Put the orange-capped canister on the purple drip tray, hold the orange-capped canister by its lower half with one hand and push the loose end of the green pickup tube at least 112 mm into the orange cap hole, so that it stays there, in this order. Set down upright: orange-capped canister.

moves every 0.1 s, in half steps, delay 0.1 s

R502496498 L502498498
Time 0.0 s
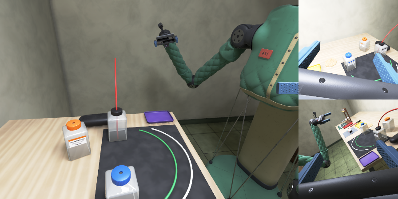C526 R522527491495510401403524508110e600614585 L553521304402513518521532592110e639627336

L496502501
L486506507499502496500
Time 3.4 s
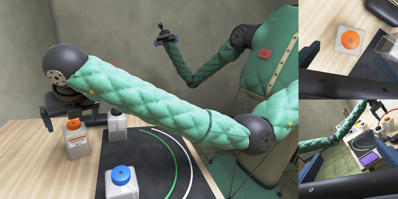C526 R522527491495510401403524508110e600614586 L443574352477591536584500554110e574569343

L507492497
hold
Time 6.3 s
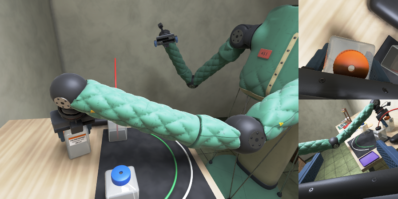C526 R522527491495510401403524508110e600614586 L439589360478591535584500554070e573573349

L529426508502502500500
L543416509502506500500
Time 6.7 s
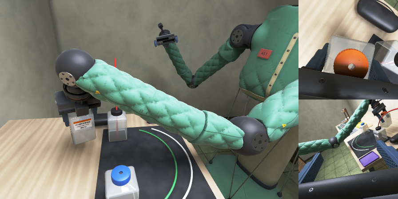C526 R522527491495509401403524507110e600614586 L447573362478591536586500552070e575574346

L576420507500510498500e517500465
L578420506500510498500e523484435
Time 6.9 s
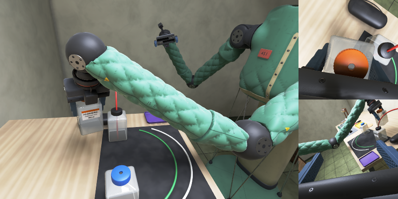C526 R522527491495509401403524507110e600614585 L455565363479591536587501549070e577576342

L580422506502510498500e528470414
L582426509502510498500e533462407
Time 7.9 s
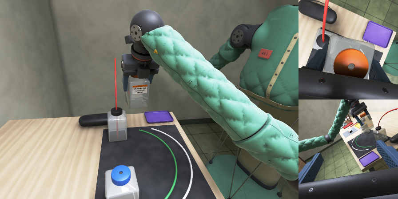C526 R522527491495509401403524507110e600614585 L491558388486591540594500533070e593572313

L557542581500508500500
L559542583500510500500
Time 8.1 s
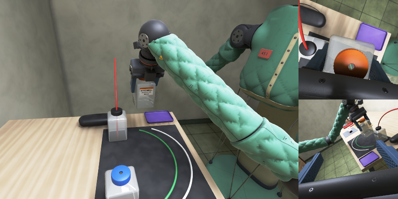C526 R522527491495509401403524507110e600614585 L496563397487591540595500530070e595577316

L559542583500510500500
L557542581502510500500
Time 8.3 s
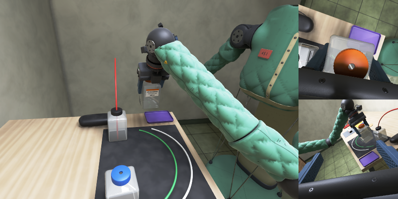C526 R522527491495509401403524507110e600614585 L504569408489591540597501526070e596581318

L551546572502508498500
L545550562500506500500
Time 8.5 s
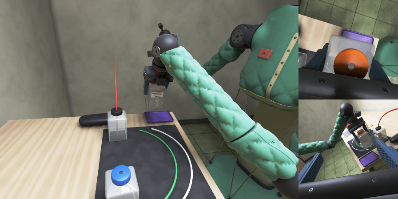C526 R522527491495509401403524507110e600614585 L508573414490591541597500524070e597586321

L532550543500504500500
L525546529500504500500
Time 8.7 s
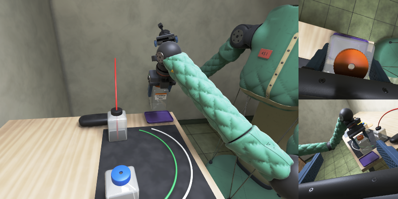C526 R522527491495509401403524507110e600614585 L512579420490591541598500522070e599590323

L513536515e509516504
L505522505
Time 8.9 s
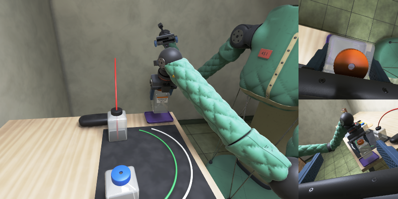C526 R522527491495510401403524508110e600614585 L513584422491591541598500521070e600592323

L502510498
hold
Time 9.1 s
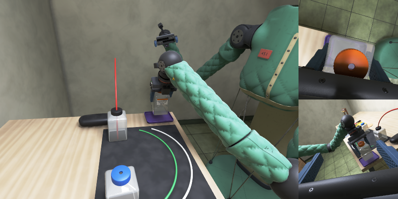C526 R522527491495510401403524508110e600614586 L513585422491591541598500521070e600592323

hold
hold
L502502498
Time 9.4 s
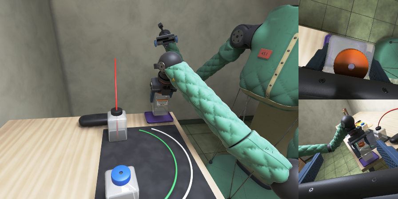C526 R522527491495510401403524508110e600614586 L513585422491591541598500521070e601592323

L502510498
L502518498
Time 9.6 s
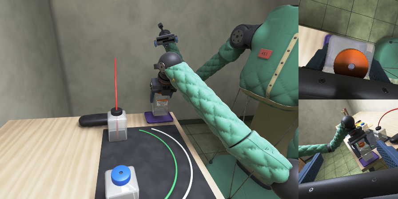C526 R522527491495510401403524508110e600614586 L513586422491591541598500521070e601593323

L501520496502500500500
L501520496
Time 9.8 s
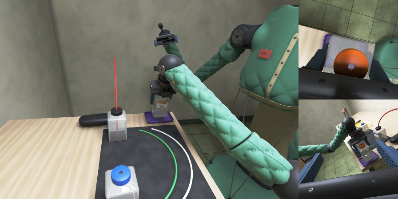C526 R522527491495510401403524508110e600614586 L513589421491591541598500521070e602594323

L502518498
L502510500
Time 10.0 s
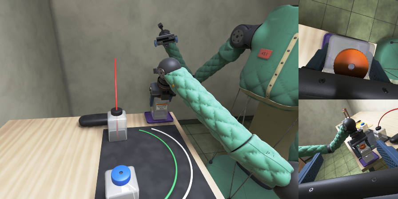C526 R522527491495510401403524508110e600614586 L513591421491590542598500521070e603595323

L502504498
L502500498
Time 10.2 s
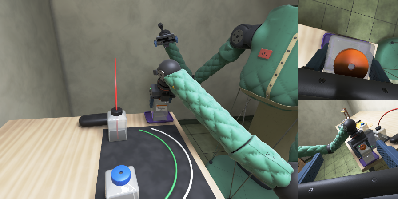C526 R522527491495510401403524508110e600614586 L513592421491590542598500521070e604595323

L502500498500500500530
hold
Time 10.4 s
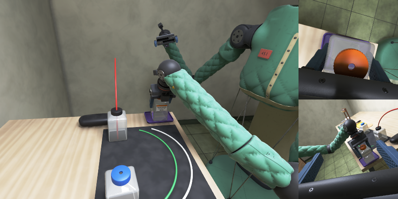C526 R522527491495510401403524508110e600614586 L513592421491591542598500521075e604595323

hold
hold
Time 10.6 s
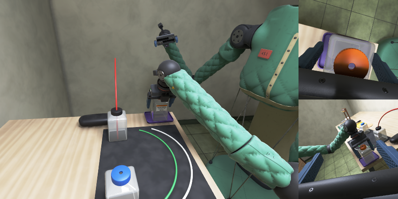C526 R522527491495510401403524508110e600614586 L513592421491591542598500521100e604595323

hold
hold
L505484497
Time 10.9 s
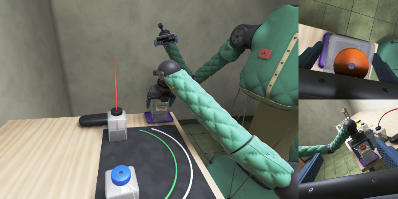C526 R522527491495510401403524508110e600614586 L513592421491591542598500521100e604595323

L506470491
L506450483
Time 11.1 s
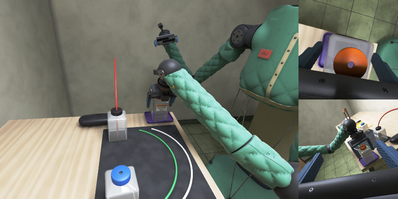C526 R522527491495510401403524508110e600614586 L513590420491591542598500521100e603594323

L507434477
L508422469498502500500
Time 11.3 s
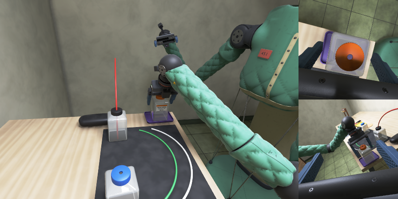C526 R522527491495510401403524508110e600614586 L513583418491590542598500521100e602592321

R502498498 L510422459494502499497
R502506490502500502500 L512438443488504500500e486438458
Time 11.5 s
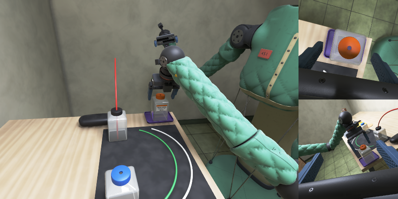C526 R522527491495510401403524508110e600614585 L514575414492591540598500520099e600587319

R502514478504502503500 L512464429480508500500e497410426
R502528458505502503500 L514490413474510499500e507388407
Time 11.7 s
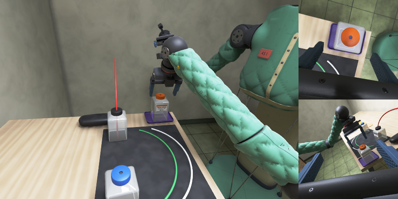C526 R522529488494511401403523509110e600614585 L516571404493595531599502517097e600578311

R499544443509502506500 L516506401470510498500e516392411
R496556428511504508500 L517516397468512498500e522398423
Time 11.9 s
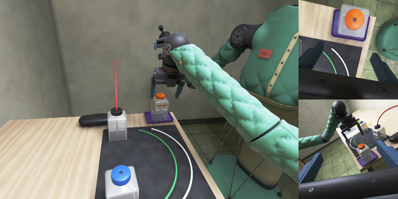C526 R521534483493513401403521510110e601615584 L517572396494597523599503514097e602566301

R496564420513506509500 L515520397466512497496e523408435
R497568414513506509500 L515518395464512499500e521410445
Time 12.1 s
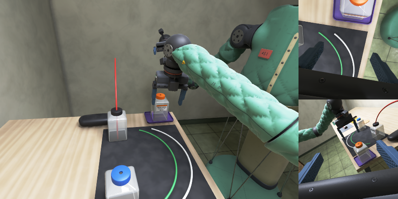C526 R520542472490518402402517513110e601616582 L518575383496600507600503507097e605556293

R497568416512506511500 L517518397465514499495e524420452
R497570416514506511500 L515518395465514499500e525418456
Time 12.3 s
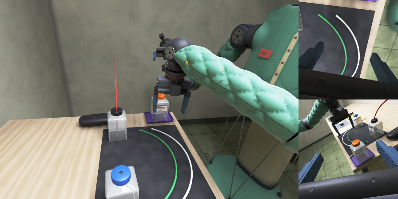C526 R520550463487522403402512516110e600618580 L520578371496600494600504502092e608547287

R497570414514506509500 L515518395466512497500e524426464
R497568416513506509500 L514516399465512499500e522446474
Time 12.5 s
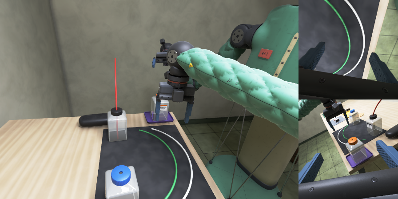C526 R519556456485526405402509518110e599620577 L521579363497599485600503498092e611538282

R496566418513506509500 L514516401465512499500e523464478
R497558426513504509500 L514512413470510498500e518454481
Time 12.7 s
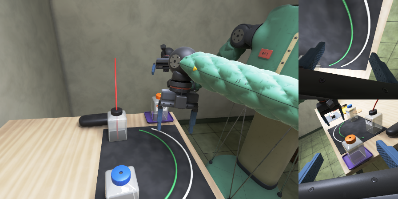C526 R518565445482530406402504520110e598622573 L522582349496595470600502492092e615534279

R497550436511504508500 L511510425474508499500e516452483
R497536454507504506500 L509506447482506500500e510470490
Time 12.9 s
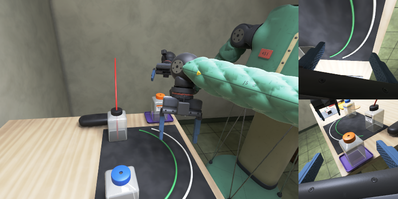C526 R518569440480532407402501521110e596624568 L523583343495593463599501489092e617527277

R500522471504502503500 L507504467488504500500
R500508488 L503498484
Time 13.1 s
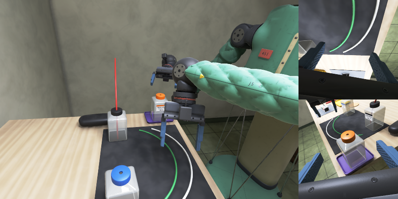C526 R517572436479534408402500522110e596625566 L523584339495591459599500488092e618526276

R503502496502500500500
hold
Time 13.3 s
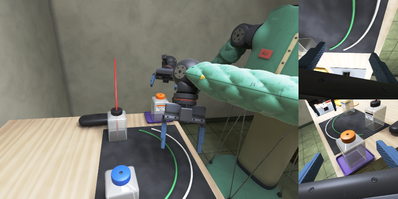C526 R518573436479534408402500522110e596625566 L523584339495591458599500488092e618526276

hold
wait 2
R502494502
